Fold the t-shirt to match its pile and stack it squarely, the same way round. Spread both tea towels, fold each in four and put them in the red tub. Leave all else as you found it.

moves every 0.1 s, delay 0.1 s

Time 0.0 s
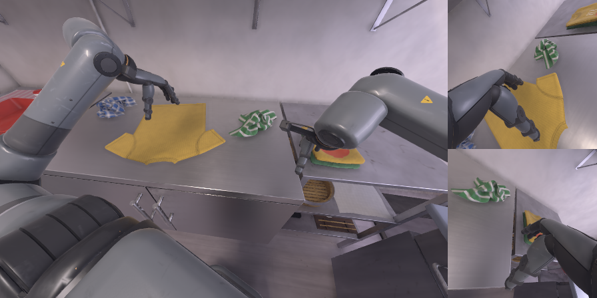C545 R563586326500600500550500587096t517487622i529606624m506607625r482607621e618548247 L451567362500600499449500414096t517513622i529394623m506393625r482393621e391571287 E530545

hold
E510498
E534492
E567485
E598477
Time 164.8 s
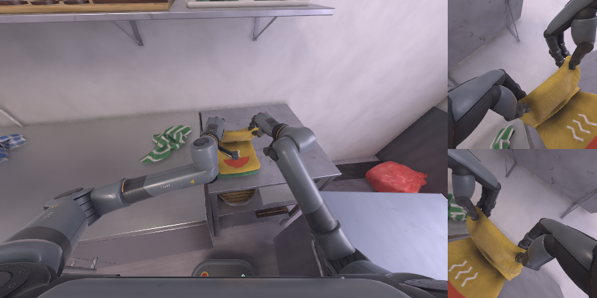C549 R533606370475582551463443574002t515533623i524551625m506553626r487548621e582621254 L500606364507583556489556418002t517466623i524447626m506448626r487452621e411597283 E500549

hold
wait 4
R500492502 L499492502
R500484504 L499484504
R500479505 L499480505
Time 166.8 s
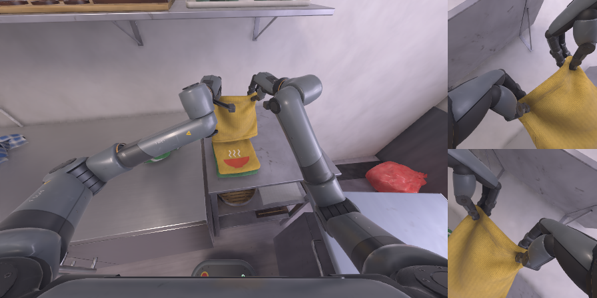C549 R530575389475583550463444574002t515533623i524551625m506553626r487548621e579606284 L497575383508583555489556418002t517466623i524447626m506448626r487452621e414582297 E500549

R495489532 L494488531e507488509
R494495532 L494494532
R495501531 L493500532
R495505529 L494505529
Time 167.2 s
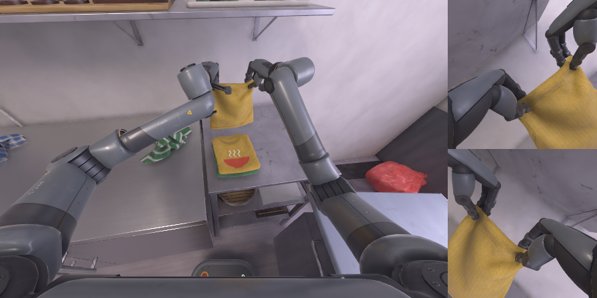C549 R527570402474583550463444574002t515533623i524551625m506553626r487548621e575597294 L495570397508583556489556418002t517466623i524447626m506448626r487452621e418577301 E500549

R496507525 L495507525
R498508516 L497509516500500500500
R499509507500500499500 L498509507
R500510501499500499500 L499510501499500500500
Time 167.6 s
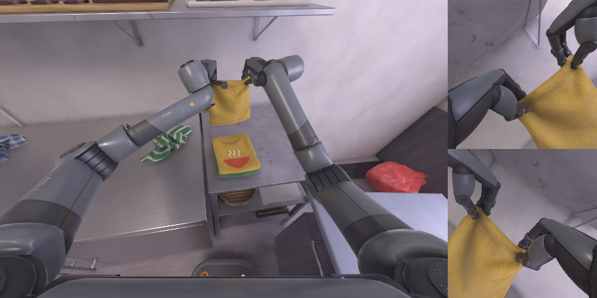C549 R526573413474583550463444574002t515533623i524551625m506553626r487548621e572592298 L493573408508583555489556418002t517466623i524447626m506448626r487452621e422576302 E500549

R500511499498500499500 L500511499498500500500
R500513499 L500513499498499501500
R500514500499500499500 L500513500
R500513500499500499500 L500512500499500500500
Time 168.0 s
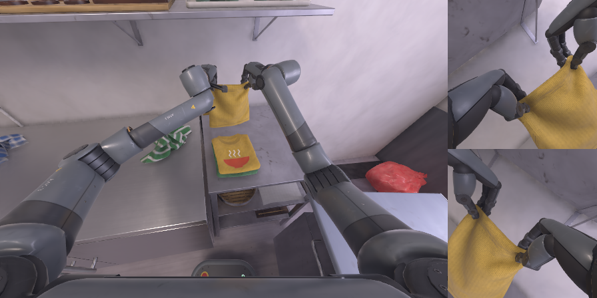C549 R525578414476584548462446575002t516533623i524551625m506553626r487548621e572593298 L493578408507584553489554417002t517466623i524447626m506448626r487452621e422577303 E500549

R500510500499500500500 L500510500498500500500
R500505499499500500500 L500506499
L500502499
hold
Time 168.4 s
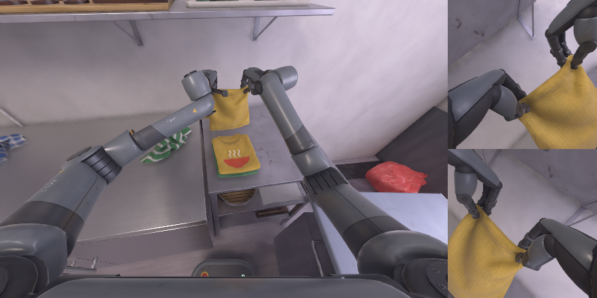C549 R525582414476585547462447576002t516533623i524551625m506553626r487548621e571594297 L493582408507585552489552415002t517466623i524447626m506448626r487452621e423579302 E500549

hold
hold
hold
hold
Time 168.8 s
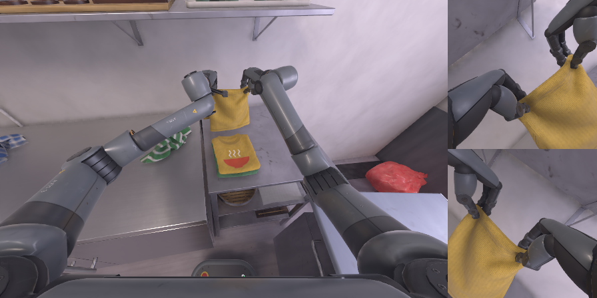C549 R525583414476585547462448576002t516533623i524551625m506553626r487548621e571594297 L493583408507585552489552415002t517466623i524447626m506448626r487452621e423579302 E500549

hold
hold
hold
hold
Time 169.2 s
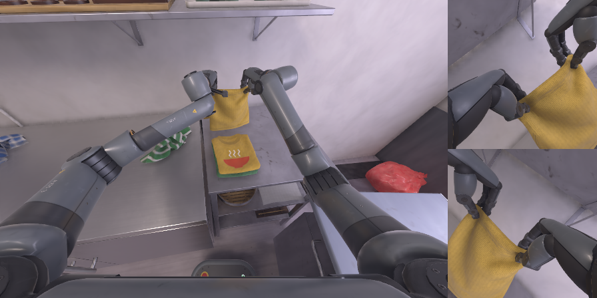C549 R525582414476585547462448576002t516533623i524551625m506553626r487548621e571594297 L493583408507585552489552415002t517466623i524447626m506448626r487452621e423579302 E500549

hold
hold
hold
hold
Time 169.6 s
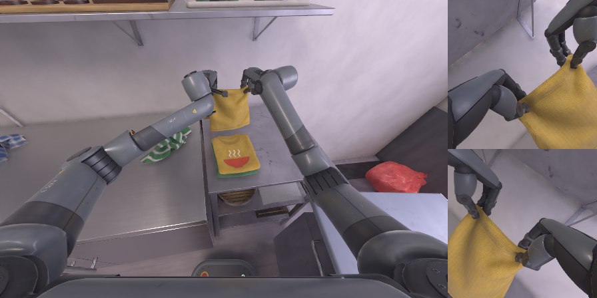C549 R525582414476585547462448576002t516533623i524551625m506553626r487548621e571594297 L493583408507585552489552415002t517466623i524447626m506448626r487452621e423579302 E500549

R500500500
hold
hold
hold
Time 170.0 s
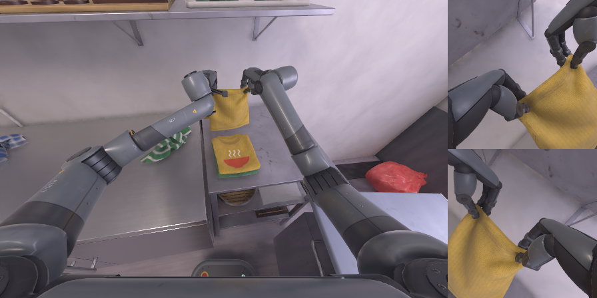C549 R525583414476585547462448576002t516533623i524551625m506553626r487548621e571594297 L493583408507585552489552415002t517466623i524447626m506448626r487452621e423579302 E500549

hold
hold
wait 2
Re512495501
R501499500e525488502 Le497497500
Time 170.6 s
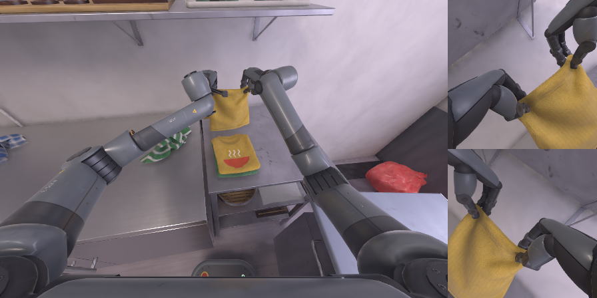C549 R525583414476585547462448576002t516533623i524551625m506553626r487548621e571594297 L493583408507585552489552415002t517466623i524447626m506448626r487452621e423579302 E500549

Re529483502
Re528480501
Re527478501
Re524477502
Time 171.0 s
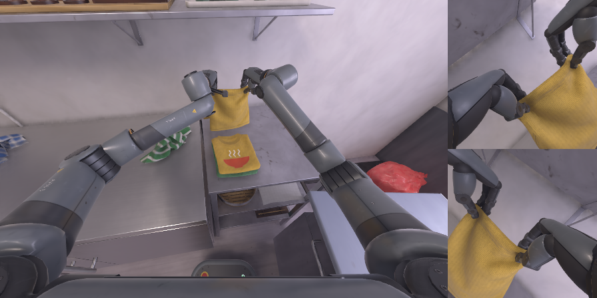C549 R525583414477585547462448576002t516533623i524551625m506553626r487548621e582588298 L493583408507585552489552415002t517466623i524447626m506448626r487452621e422578302 E500549

Re518481501
R501500500
hold
hold
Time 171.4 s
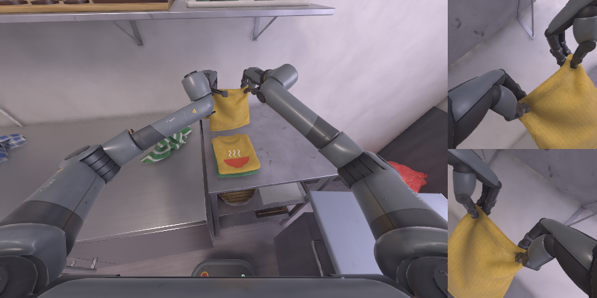C549 R525582414476585547462448576002t516533623i524551625m506553626r487548621e590580299 L493583408507585552489552415002t517466623i524447626m506448626r487452621e422578302 E500549

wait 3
R501500499 L500500499
R501501495 L500501495
R502502490 L501502490
R502503487 L502503487
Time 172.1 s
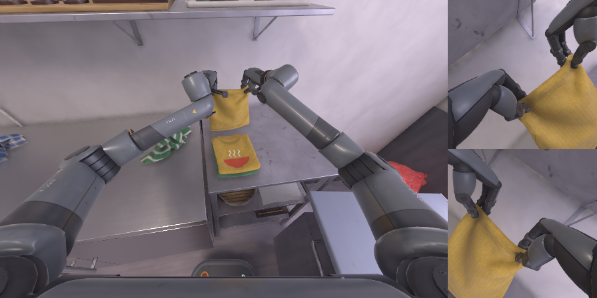C549 R526583413476585547462448576002t516533623i524551625m506553626r487548621e590581298 L493583407507585552489552415002t517466623i524447626m506448626r487452621e422578302 E500549

R502504486 L502504486
R502504485 L502505485
R503505484 L503505484
R503505483 L503505483
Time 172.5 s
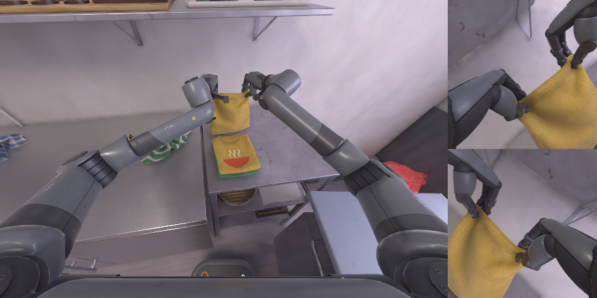C549 R526584408476585547462448576002t516533623i524551625m506553626r487548621e594584294 L493584402507585552489552415002t517466623i524447626m506448626r487452621e420581300 E500549

R503504482 L503504482
R503504481 L503505481500501500500
R504504480e513504487 L504504480
R503504479 L504504479e493504494
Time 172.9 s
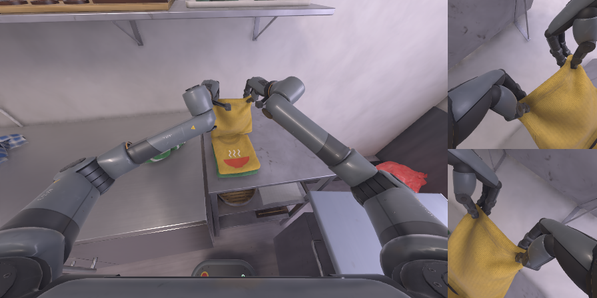C549 R528586400476585547462447576002t515533623i524551625m506553626r487548621e598587289 L495586395507585552489552416002t517466623i524447626m506448626r487452621e417584297 E500549

R503504478 L504504478
R504504477 L504504478
R504504477 L504504477
R504505477 L504505477
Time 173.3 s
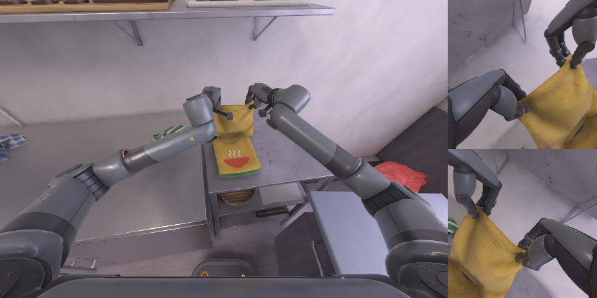C549 R530589390476585547462447576002t515533623i524551625m506553626r487548621e603590282 L497588384507585552489552416002t517466623i524447626m506448626r487452621e415587294 E500549

R504506477 L504506477
R503507477 L504508477e496506493
R503508477 L504509477e496505493
R504510477 L504510477e497507492
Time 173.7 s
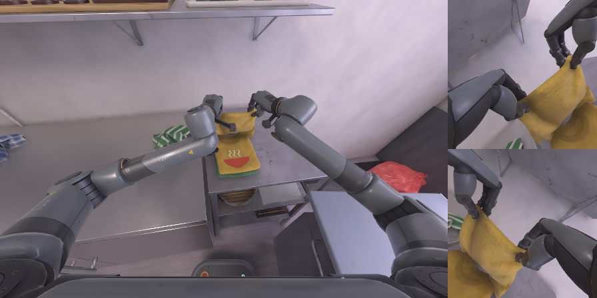C549 R531591381476585547462447576002t515533623i524551625m506553626r487548621e608593274 L498591376507585552489552416002t517466623i524447626m506448626r487452621e413590290 E500549

R504512478 L504511477e497509491
R503513479 L504513478e498509492
R503513479 L504513479e498508492
R503514480 L503514481
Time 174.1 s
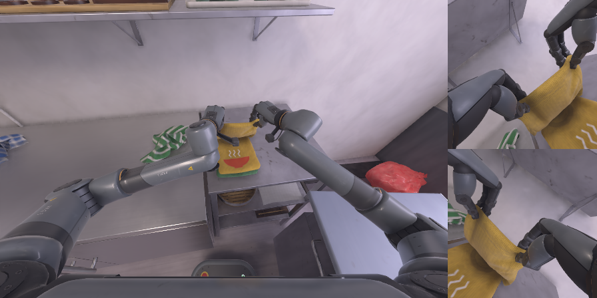C549 R533596370476585547462447576002t515533623i524551625m506553626r487548621e611596265 L500596365507585552489552416002t517466623i524447626m506448626r487452621e412594287 E500549

R503515481 L503515481
R503516482 L504517481
R503517483 L503517483
R502518484 L503518484
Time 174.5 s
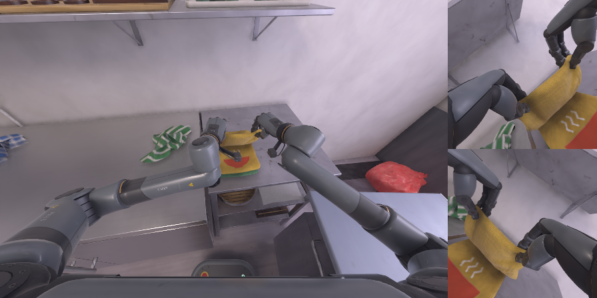C549 R534603362476585547462447576002t515533623i524551625m506553626r487548621e612599256 L501603356507585552489552416002t517466623i524447626m506448626r487452621e411598282 E500549

R502519485 L502519485
R502518487 L502518487e498505492
R502517488 L502517488e498504494
R501516490499500500500 L502517490499500501500
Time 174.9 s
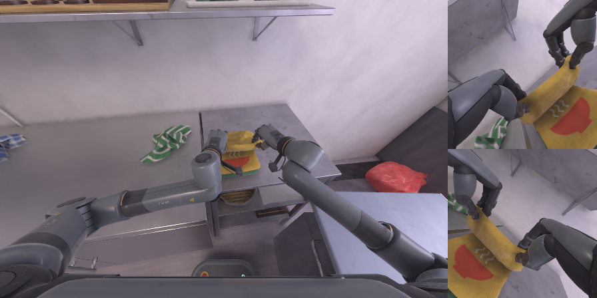C549 R535610356476585547462448576002t515533623i524551625m506553626r487548621e612602247 L502610350507585552489552416002t517466623i524447626m506448626r487452621e410601278 E500549

R501516491 L501516491
R501515492 L501515492
R501514492499500499500 L501514492499501500500
R501513493 L501513493
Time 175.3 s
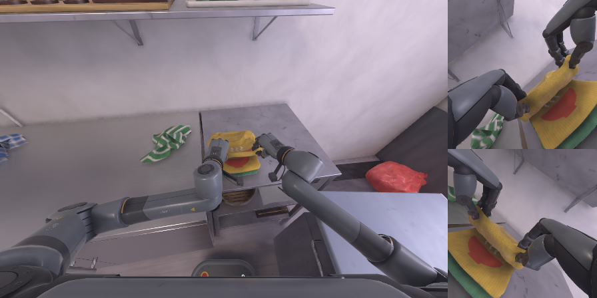C549 R536618351476585546462448576002t515533623i524551625m506553626r487548621e611604241 L503618346506586551489552415002t517466623i524447626m506448626r487452621e410603275 E500549

R501513494 L501513494499500500500
R501512496499500500500 L501512495
R501511496 L501511496
R500510496 L500510497499500500500
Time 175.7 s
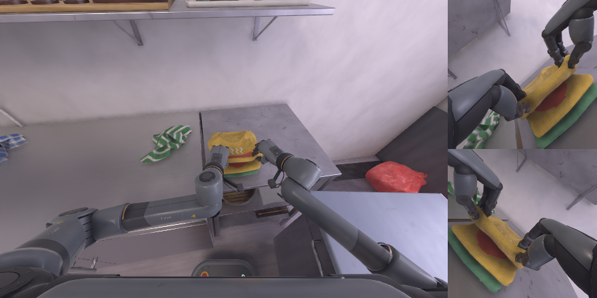C549 R536623349477586545461449577002t515533623i524551625m506553626r487548621e610606237 L503623343507586550488550414002t517466623i524447626m506448626r487452621e410605273 E500549

R500508497 L500509497e499499499
R500505499 L500505498
hold
hold
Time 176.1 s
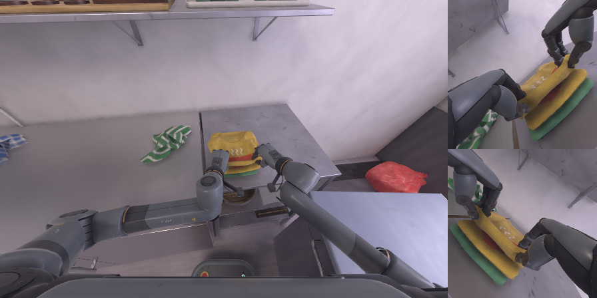C549 R537627348477586545461450577002t515533623i524551625m506553626r487548621e609607235 L504627342507587549489550414002t517466623i524447626m506448626r487452621e410606272 E500549

hold
R500499499
hold
hold
hold
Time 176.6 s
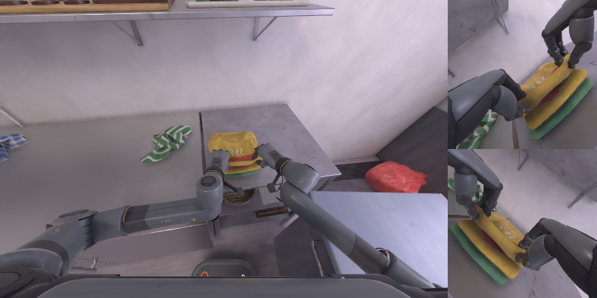C549 R536627348477586545461450577002t515533623i524551625m506553626r487548621e609607235 L504627342507587549489550414002t517466623i524447626m506448626r487452621e410606272 E500549

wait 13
R500502499499500499500 L500502498
R501505497 L501505497
R501505496 L501506497499500500500
R500505497499500500500 L500505497
R500504498 L500504497
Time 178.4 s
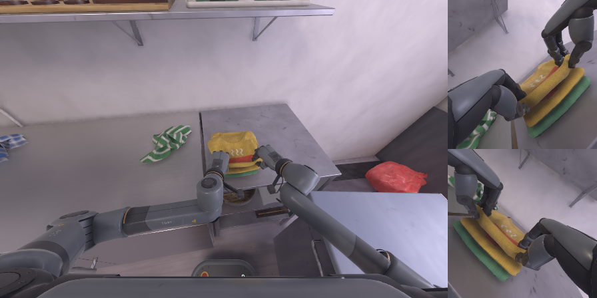C549 R537629347478587544461451578002t515533624i524551625m506553626r487548621e609607234 L504629341507587549489549414002t517466623i524447626m506448626r487452621e410606271 E500549

R500503498t506535484 L500503498499500500500t504465484
R501502498499500499500t504529488i499483492m500490494r500502500 L501502498t503471489i498519492m500509495r500498500
Rt502516496i500495497m500497497r500505500 L501501498499500500500t501484496i499507497m500502497r500495500
R500500499t501501500i501508500m500508499r499512500 L500500499498500501500t500500499i501492500m500491500r499491500
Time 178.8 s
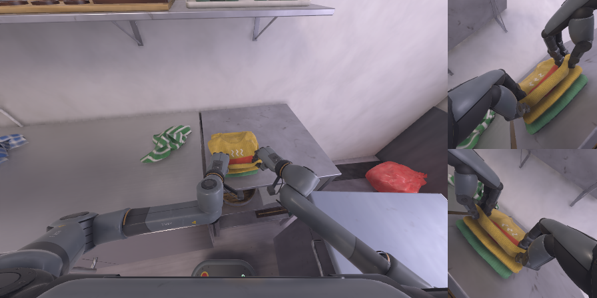C549 R537630346479588543461452578003t516533624i524551625m506553626r487549621e609607234 L504630340507588548489548413002t517466624i524447626m506448626r487452621e411607271 E500549

R500500499499500500500t501504500i500504499m500502498r499506500 Lt500496500i500498499m500498498r500495500
R500499500498500499500t501498500i501509499m500506498r499508500 L500499500499500500500t500502500i501492499m500494498r499492500
Rt501500500i500504499m500502499r500502500 L500499500499500500500t499500500i500498498m500497498r500496500
R500498500499500500500t501494500i501509499m500508499r499507500 L500499500499500500500t499506499i501493497m500491498r499491500
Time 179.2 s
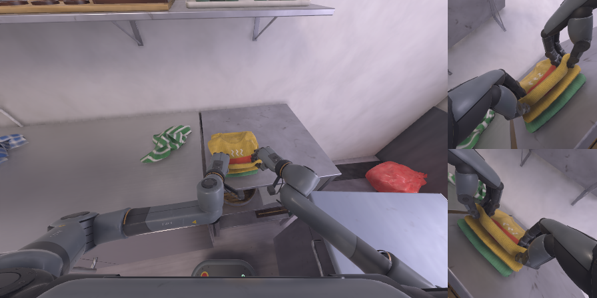C549 R537630346479589542460454579008t516534624i525559625m506559625r486558621e610606235 L504630340506589546488546412007t517465624i525441626m506442625r487444621e411607271 E500549

R500498499499500500500t501497500i500502500m500503500r500503500 L500498500499500500500t499503499i500499499m500498500r500497500
R500498500499500499500t500493500i501506501m500506501r499508500 L500498500498500500500t500507500i500495501m500495501r499493500
R500498500498500499500t500497500i500501501m500502501r500504500 L500498500m500497501
R500498499t500492499i501507500m500507500r499508500 L500497499499500500500t501509501i501492501m500491501r499490500
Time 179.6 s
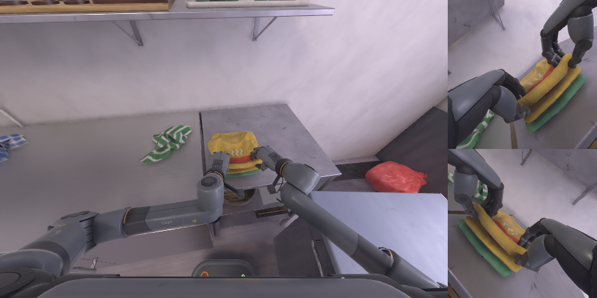C549 R537629345480589540460455580019t517530624i525565624m506565624r486564621e610605236 L504629340506590544488544411017t516470623i525436624m506436624r486437621e411606272 E500549

R500497498499500499500t500498500i500501500m500501500r500501500 L501497498498500500500t500502500i500498500m500498500r500497500
R500496497499500499500t500494500i501506500m500506500r499505500 L501496497t500506500i501494500m500494500r499494500
R500495496498499499500t500498500i500502500m500502500r500502500 L501494496498500501500t500501500i500499500m500499500r500499500
R501493495t500493500i501507500m500508500r499508500 L501493495t500507500i501494500m500494500r499494500
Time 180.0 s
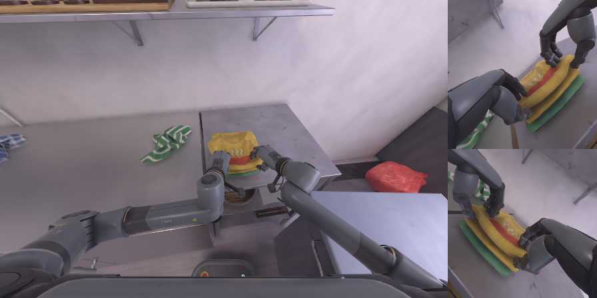C549 R537628344481590538460457581029t517524624i526570625m506569625r485569621e612604237 L504628339506591542488542410029t517476624i526430625m506430625r485429621e411607272 E500549

R501492495499500500500t500490500i501509500m500509500r499509500 L501492495499500500500t500509500i501491500m500491500r499492500
R501490494 L501491494m500492500
R501488492499500499500t500495500e508491500 L501488493499500500500e501498504
R501486491e509489501 L501485492r500498500e501498505
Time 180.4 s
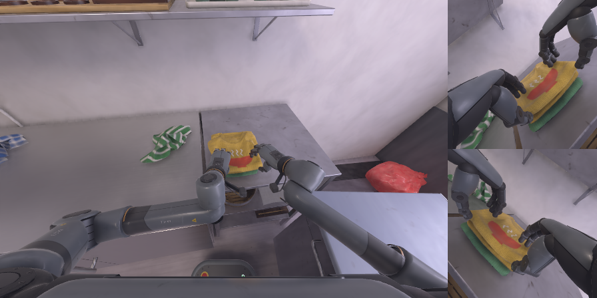C549 R537625342481591537459459581048t517515624i526579625m506579625r485579621e614602237 L505625337506591540488541410047t517485624i526421625m506421625r485421621e412607272 E500549

R502484492499500500500 L502484491499500500500e503499504
R502481491 L502481490e505500504
R501481490499500500500 L502481491e505500505
R501488493 L501488494
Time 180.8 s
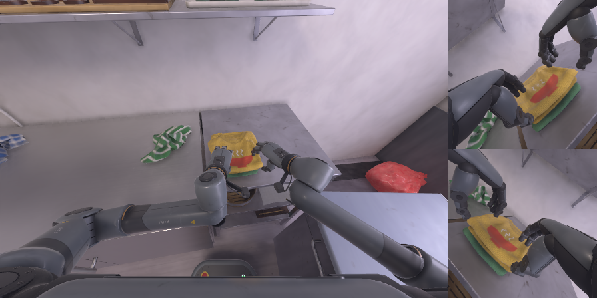C549 R538618338482592535459460582051t517513624i527580625m506580625r484580621e618597236 L505617333506592539488540409050t517487624i527420625m506420625r484419621e413606274 E500549

hold
L500500500499500500500
hold
hold
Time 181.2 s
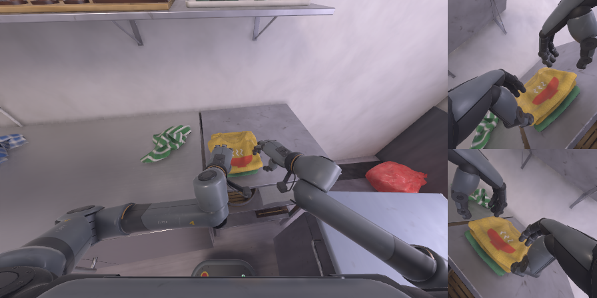C549 R538614336482592535459461582051t517513624i527580625m506580625r484580621e619595236 L505614331505592539488539409050t517487624i527420625m506420625r484419621e414606275 E500549

R504498506499497499500t500501500i500499500m500499500r500499500 L494498504499503501500t500499500i500501500r500501500
R508497512499494498500t500503500i500497500m500497500r500498500 L488497508498506501500t500497500i500503500m500503500r500503500
R511497515498492498500t500505500i500498500m500499500 L484497512498508501500t500496500i500502500m500501500
R512498517497491498500t500510499i500496499m500498499r500496500 L483497513497509501500t501490499i500505499m500503499r500504500
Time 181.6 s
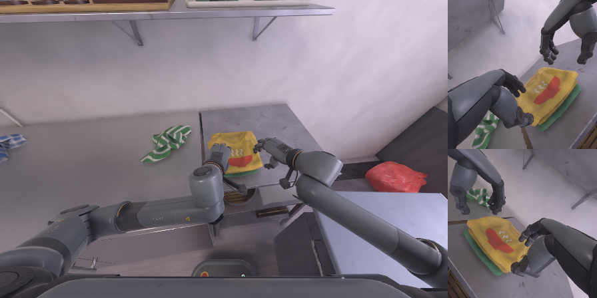C549 R540614339482593533454462580049t517514624i527579625m506579625r485579621e621591239 L503614333506593537483537409049t517486624i527421625m506420625r484420621e410604275 E500549

R513497518497490498500t500501500i500499500m500499500 L481497513497510501500t500499500i500501500m500501500
R514497519497489498500t500507499i500495500m500496500r500495500 L480497514497511502500t501492499i500505500m500504500r500504500
R514497520497489497500t500500501i500499500m500499500r500497500 L480497515496512502500t499500500i500501500m500501500r500502500
R515497521497488497500t500503500i500495500m500495500r500495500 L479498516496513502500t500497500i500505500m500505500r500505500
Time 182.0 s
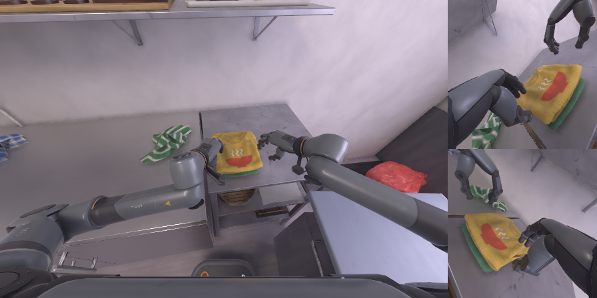C549 R545613347481595526441467574040t517520623i526576625m506577624r485575621e627575248 L495613338509594532468533411040t517480623i526424625m506423625r485424621e399596272 E500549

R515498522497487497500i500496500m500495500 L478498518496514502500i500504500m500505500
R514498522496487497500t500504500i500496500r500495500 L479498518495514502500t500497500i500504500r500505500
R511499522496486497500i500495500m500495500 L480498518495514501500t500497500i500504500m500505500r500504500e483463501
R508499521496485497500t500504500i500498500m500499500r500496500 L481499518495515501500t500495500m500501500r500505500
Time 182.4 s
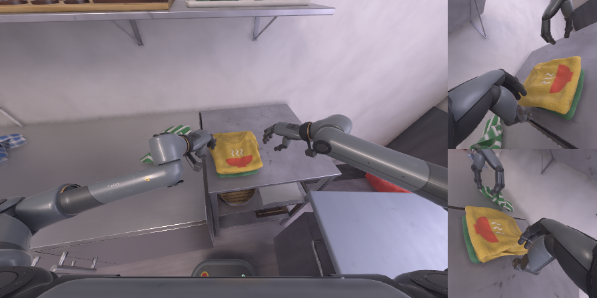C549 R552612356481597518427474563032t517523623i526571625m506572624r485570621e628564258 L487612345512597523449526418032t517477623i526429625m506428624r485429621e389582270 E500549

R506500520497485496500t501514496i499492498m500496499r500497500 L483499519496515502500t501485496i499509498m500504498
R504500520497486496500t500503500i500497500m500496500r500495500 L484500518496513503500t500498500i500503500m500504500r500504500
R503502519498487496500t500502500i500497500m500496500 L485501517496512503500t500499501i500503501r500503500
R503504518498488496500t499498502i500499501m500496501r500496500 L487503517497511503500t499503502i500501501m500503501r500504500
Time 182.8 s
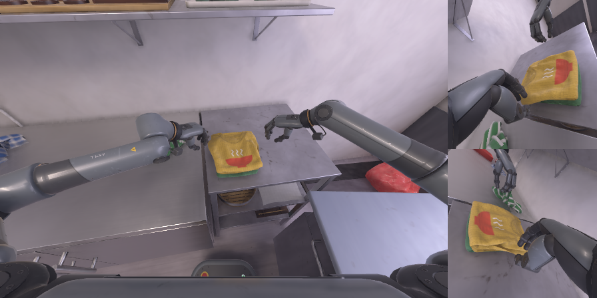C549 R555612365484598509413481546017t518533622i525565624m506567624r486566621e622569271 L479612353512598514431519430016t517467622i525436624m506433623r486434621e385568273 E500549

R503507517499489495500t500501501i500497501m500496501 L488506516497511504500t500499501i500504500m500504500
R503508517499489495500t500503500i500496500m500495500r500496500 L489508515497511504500t500496500i500505500m500505500r500504500
R502509515499490496500t500504500i500495500m500495500 L490509514498510504500t500496500m500505500
R501509514499490496500t500506499i500496499m500498499r500496500 L491510513498510504500t500496499i500502499m500501500r500504500
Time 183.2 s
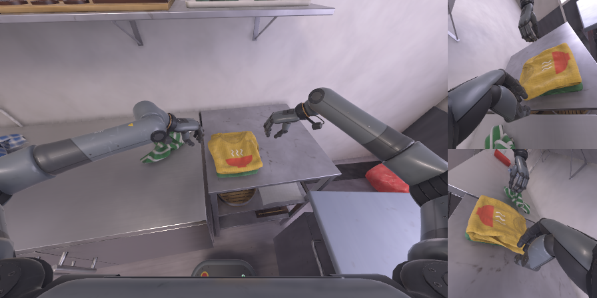C549 R556615372489599505405488530015t517531624i525563625m506562625r486561621e614572282 L474615360509599508420512442014t517469624i525438625m506437624r486439621e387564278 E500549

R500510513499491496500t500501500i500498500m500498500 L492510512498509503500t501486495i499508497m500503498
R500509512499492496500t500502500i500498500r500497500 L493510511498508503500t500496500i500503500m500504500r500503500
R500509510499492497500t501507498i500496499m500497499 L495510510498508503500t500497499i500502500m500502500
R500509509500493497500t500501500i500499500m500498500r500497500 L496509508498507503500t499506502i500497501m500499501r500502500
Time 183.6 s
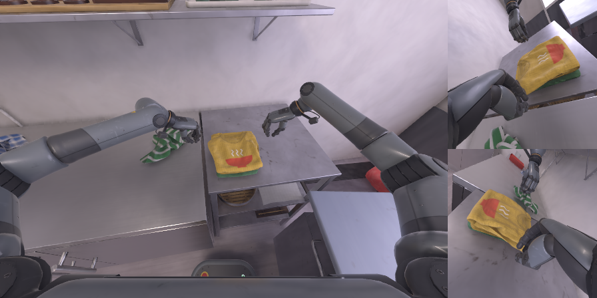C549 R557619378494600502402494517008t517535623i525559625m506559625r487557621e605572291 L470619365505600504412506453000t517459621i524445623m506441623r486442621e391565283 E500549

R499508508500494497500t500503500i500496500m500495500r500495500 L497508507498506502500t500500502i500503501m500504501r500505500
R499507506499495497500 L498506506499505502500t500500502i500502501
Ri500496500m500495500 L499504504t500497501i500505500m500505500
R500501501500499500500t500503501i500496500m500496500 L500501501500501500500t500495499i500504499m500502499r500502500
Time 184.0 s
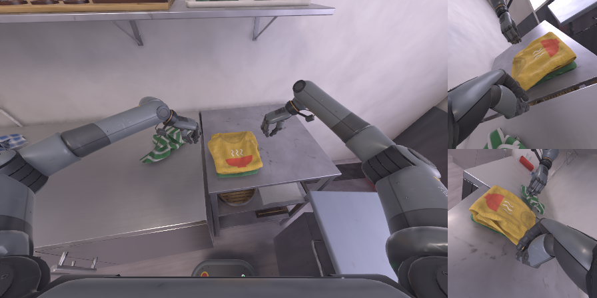C549 R557623382498600500400498507000t517539623i524555624m506555625r487553622e598572297 L469623368502600501407502462001t517462624i524445625m506444625r487447621e395566287 E500549

Lt502483493i499510496m500505497
R500499499t500503499i500498499m500498499 Lt504472487i499516493m500508496
Rt501515494i499490497m500495498 Lt505471485i499518492m500509496
Rt502518493i499489496 L499501500t504480491i499514494m500505498
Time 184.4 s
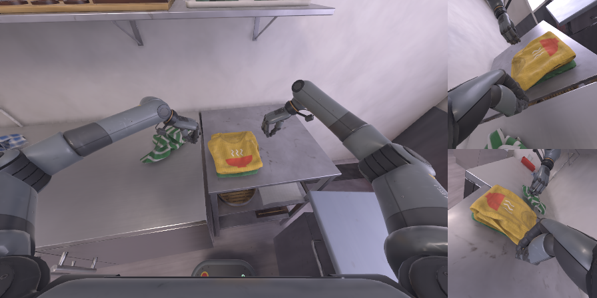C549 R556623382498600500400498506000t517540624i524553625m506551625r487552621e597572297 L469623369502600501407502463000t516456622i524448624m506448623r487449621e396567288 E500549

R499501500t501511496i499492497m500497498 L500502500t502489495i499508497m500503499
R496508501500498504500t501502500i500497499m500500499 L503509500501502496500t501497499i500503499m500501500
R492515502500496509500t501501499i500498499m500501500 L506517501503504492500t501502500i500501500m500499501
R491518502500496510500m500499500 L506521502503504491500i500501500
